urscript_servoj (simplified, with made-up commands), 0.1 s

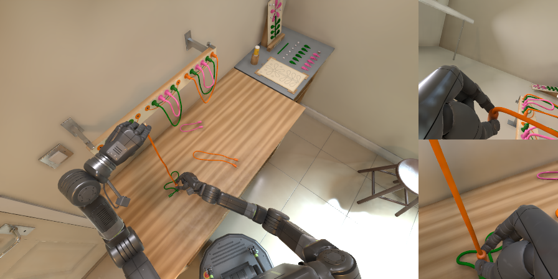R joints 32 0 -48 80 5 -44 80, 540 150 71, 17 73 -67, 98 -17 6, 2, tips 15 33 124, 16 56 126, 6 44 63, -10 41 57, -22 41 52. L joints 75 22 -7 88 78 -77 -47, 563 158 578, 71 -45 -54, 0 77 -64, 2, tips 13 -35 124, 16 -58 126, 6 -45 64, -10 -43 56, -22 -41 51. Torso joints 333. Base. Camera 195 85 1100, 45 -16 -88, -37 -93 -2
right: servoj([0.5649, -0.0017, -0.8294, 1.3993, 0.0826, -0.7613, 1.3965])
right: rq_move(249)
right: set_thumb([0.015, 0.033, 0.124])
right: set_index([0.016, 0.056, 0.126])
right: set_middle([0.006, 0.044, 0.063])
right: set_ring([-0.010, 0.041, 0.057])
right: set_little([-0.022, 0.041, 0.052])
left: servoj([1.3159, 0.3912, -0.1246, 1.5302, 1.3694, -1.3400, -0.8191])
left: rq_move(250)
left: set_thumb([0.013, -0.035, 0.124])
left: set_index([0.016, -0.058, 0.126])
left: set_middle([0.006, -0.045, 0.064])
left: set_ring([-0.010, -0.043, 0.056])
left: set_little([-0.022, -0.041, 0.051])
set_torso([0.333])
set_base([0.000, 0.000, 0.0000])

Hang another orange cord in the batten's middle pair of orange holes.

right: servoj([0.5646, 0.0027, -0.8282, 1.4014, 0.0874, -0.7591, 1.3951])
right: rq_move(255)
right: set_thumb([0.018, 0.048, 0.120])
right: set_index([0.019, 0.042, 0.120])
right: set_middle([0.006, 0.045, 0.063])
right: set_ring([-0.010, 0.042, 0.057])
right: set_little([-0.021, 0.041, 0.051])
left: servoj([1.3181, 0.3874, -0.1294, 1.5297, 1.3651, -1.3385, -0.8167])
left: rq_move(255)
left: set_thumb([0.015, -0.045, 0.121])
left: set_index([0.018, -0.048, 0.122])
left: set_middle([0.006, -0.045, 0.063])
left: set_ring([-0.010, -0.042, 0.056])
left: set_little([-0.021, -0.041, 0.051])
set_base([0.011, -0.038, 0.0699])
